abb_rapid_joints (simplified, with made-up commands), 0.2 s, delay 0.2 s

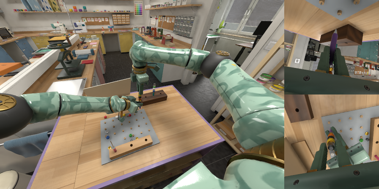R joints 101 38 -91 89 132 -113 1, 522 -205 217, -1 1 -100, -100 5 1, 21. L joints 101 -8 -130 73 -24 -2 136, 522 -202 114, 28 -77 -57, 94 34 0, 10. Torso joints 357. Base. Head -25 41. Camera 136 -36 553, 69 -32 -65, -43 -90 0
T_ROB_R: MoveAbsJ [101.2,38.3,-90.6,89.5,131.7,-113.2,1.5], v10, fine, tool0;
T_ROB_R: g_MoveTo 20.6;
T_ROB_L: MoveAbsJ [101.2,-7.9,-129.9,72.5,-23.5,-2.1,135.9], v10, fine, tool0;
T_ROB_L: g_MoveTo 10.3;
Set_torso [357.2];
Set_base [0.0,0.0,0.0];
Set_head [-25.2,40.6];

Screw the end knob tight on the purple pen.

T_ROB_R: MoveAbsJ [94.3,37.8,-80.6,89.5,130.7,-121.8,-43.3], v200, fine, tool0;
T_ROB_L: g_MoveTo 0.5;
Set_base [0.0,-0.1,0.0];
